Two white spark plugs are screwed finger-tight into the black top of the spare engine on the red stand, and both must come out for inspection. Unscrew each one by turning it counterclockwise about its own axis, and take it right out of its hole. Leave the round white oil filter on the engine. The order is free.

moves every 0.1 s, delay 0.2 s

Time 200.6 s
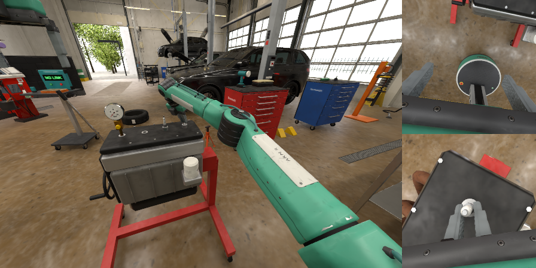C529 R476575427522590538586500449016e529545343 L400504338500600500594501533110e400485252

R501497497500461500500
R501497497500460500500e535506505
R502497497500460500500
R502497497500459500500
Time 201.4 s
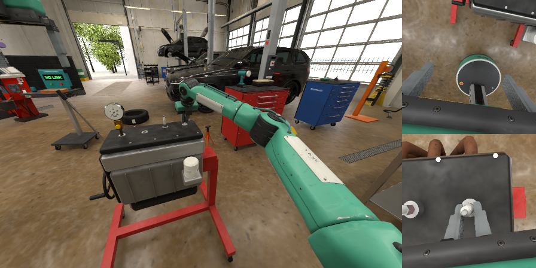C529 R476575427477590538586501551016e557551349 L400504338499600500594501533110e400485251

R502497499501461500500
R502498499501463500500
R502499499501470500500
R502499499501477500500
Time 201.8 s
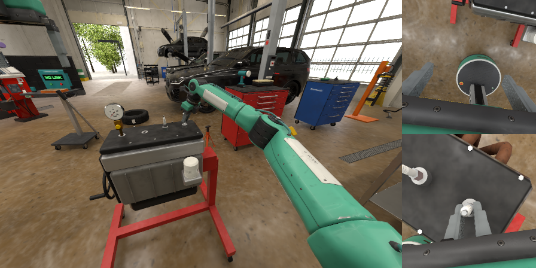C529 R476575427461590519544500590016e556553349 L400504338499600500594501533110e400485251

R502499499500486500500
R502499499500493500500
hold
hold
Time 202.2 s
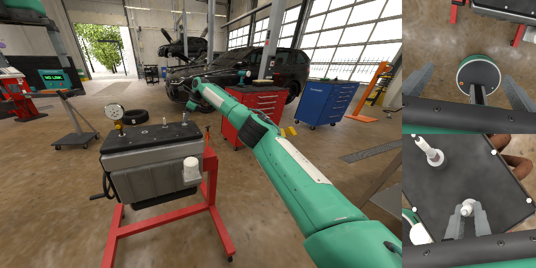C529 R476575427456590504510501600016e546551348 L400504338499600500594501533110e400485252

R502499499501503500521
R502499499501507500500
R503498499500516500500
R502497498500526500500
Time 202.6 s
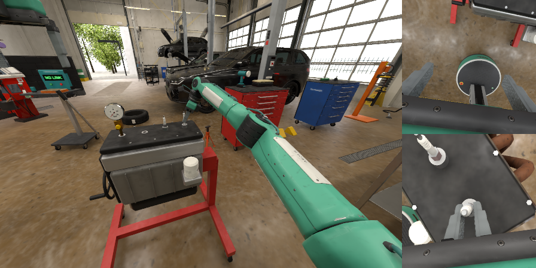C529 R476575427456590504509500600016e546551348 L400504338499600500594501533110e400485252

R502497497500538500500e526499502
R501497497500547500500
R500498497500552500500
R499499497500554500500
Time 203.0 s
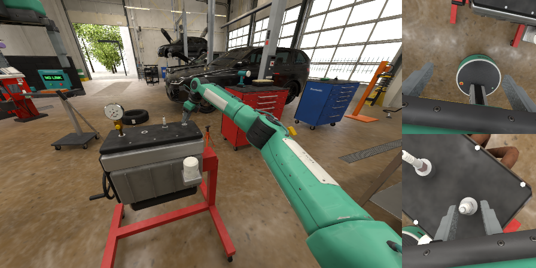C529 R476574427461590520544500590037e556552349 L400504338499600500594501533110e400485252

R498499498500555500500
R498499499500555500500e463487495
R499500499500554500500
R499499499500551500500
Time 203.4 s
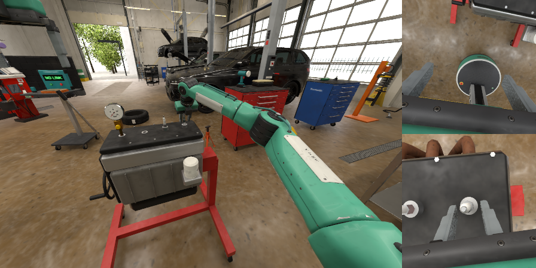C529 R476574427486590542595500532037e555549348 L400504338499600500594501533110e400485252

R500501500500543500500
R501501500500533500463
R502501499500521500500
R502500498500510500500
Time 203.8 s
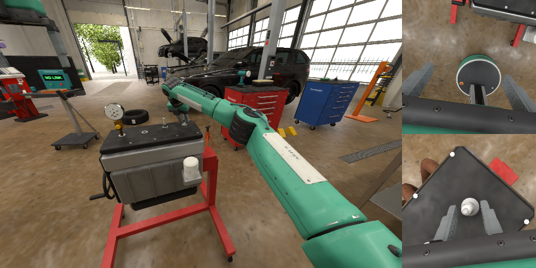C529 R476574427517590540592500461037e534545345 L400504338499600500594501533110e400485252

R501500498500502500500
R501499498500497500500
R501499498500489500500
R501499498500482500500e525499507
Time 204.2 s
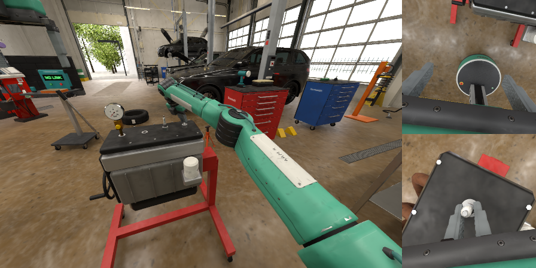C529 R476574427525590536582500443016e526545342 L400504338499600500594501533110e400485252

R501498497500473500500
R501498497500466500500
R501497497500462500500
R501497497500460500500
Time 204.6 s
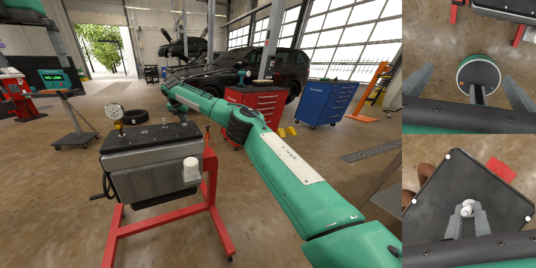C529 R476575427515590541594500466016e537544345 L400504338499600500594501533110e400485252

R501497497500459500500e529508504
R502497497500459500500
R502497497500460500500
R502497497500460500500
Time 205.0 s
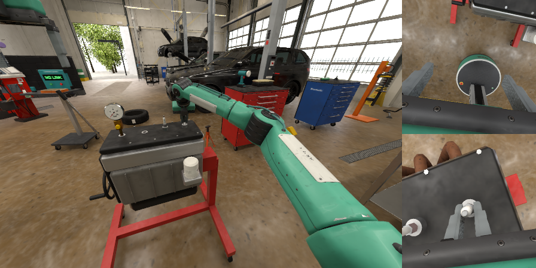C529 R476575427490590543597500523016e553548348 L400504338499600500594501533110e400485251

R503497497500460500500
R503497498500460499500
R503498498500461499500
R503498498500463500500
